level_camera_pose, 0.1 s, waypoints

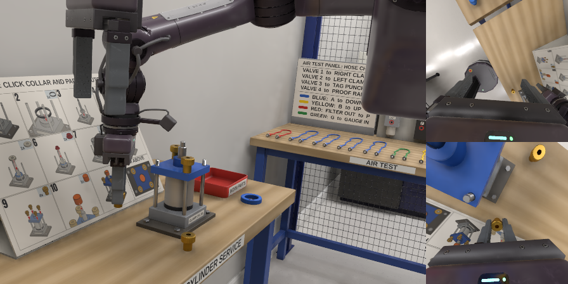R -155 296 827, 0 100 0, 8 -1 -100, 23. L -128 72 530, 0 100 0, -52 0 86, 110. Base. Camera 358, 2 21 98, 100 -8 0
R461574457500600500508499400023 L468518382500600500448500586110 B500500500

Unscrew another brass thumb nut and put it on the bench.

R461577457500600500492500400000 L468518383500600500448500585110
